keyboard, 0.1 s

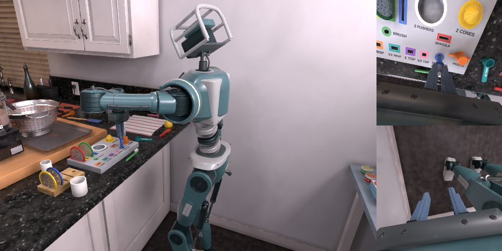R 229 1051 1415, -3 96 -27, -18 -28 -94, 40. L -339 506 1135, 0 100 -1, 38 0 92, 9. Base. Camera 1529, 1 37 93, 100 -2 0

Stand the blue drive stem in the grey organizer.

L> f1 x3
